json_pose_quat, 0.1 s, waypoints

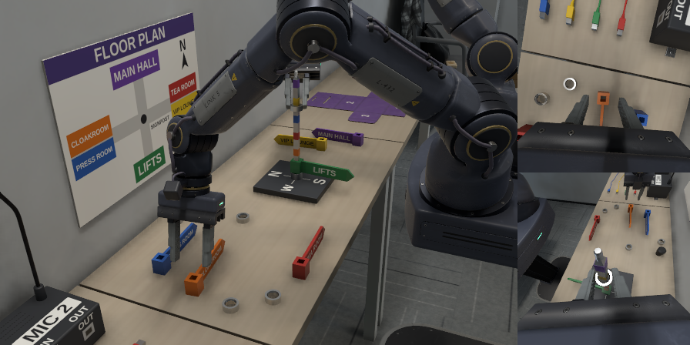R 473 -53 968, -24 67 -71, 94 33 0, 28. L 487 422 830, -4 25 -97, 99 13 0, 52. Base. Camera 17 1063 1381, 41 -80 -44, -90 -43 -4
{"right": {"position": [0.473, -0.053, 0.968], "rotation": [0.314, -0.534, -0.753, -0.221], "gripper": 0.028}, "left": {"position": [0.487, 0.422, 0.830], "rotation": [0.098, -0.655, -0.744, -0.084], "gripper": 0.052}, "base": [0.000, 0.000, 0.000]}

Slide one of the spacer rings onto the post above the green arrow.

{"right": {"position": [0.473, -0.053, 0.898], "rotation": [0.314, -0.531, -0.756, -0.219], "gripper": 0.000}, "left": {"position": [0.487, 0.423, 0.830], "rotation": [0.099, -0.656, -0.744, -0.086]}}
